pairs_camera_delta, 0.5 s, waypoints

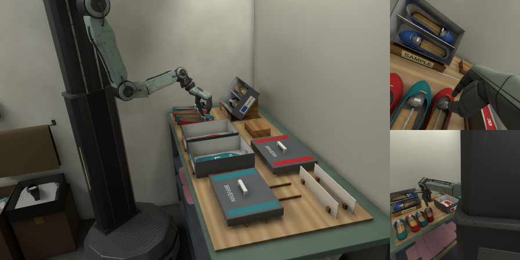R 57 -109 1811, 8 91 41, 98 0 -19, 4, tips 19 40 149, 21 73 150, 8 52 88, -13 49 79. Base. Camera 767, -7 -91 -41

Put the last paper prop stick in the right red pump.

position x=+0 y=+0 z=+0 grip=+69 thumb thumb_x=+0 thumb_y=-49 thumb_z=+0 index index_x=-1 index_y=+49 index_z=-1 middle middle_x=+0 middle_y=+0 middle_z=+1 ring ring_x=+0 ring_y=+0 ring_z=-1 | base forward=+0 left=+0 turn_left=+0.0
